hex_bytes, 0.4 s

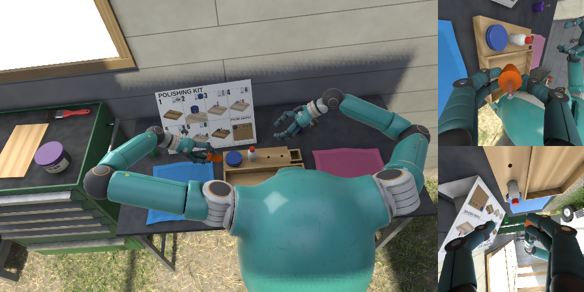R 125 935 739, -79 62 -3, -4 -10 -99, 52, tips 0 -36 145, 12 34 147, -12 34 147. L -150 963 657, 77 64 1, 64 -77 1, 30, tips 0 24 145, 12 -23 146, -12 -24 146. Base. Camera 1141, -10 81 58, 99 12 0

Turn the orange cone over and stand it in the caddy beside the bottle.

8587C86B57CA543787956800800800800800800800800800965B87AA95138087F5E0F800800800800800800800800800800800800
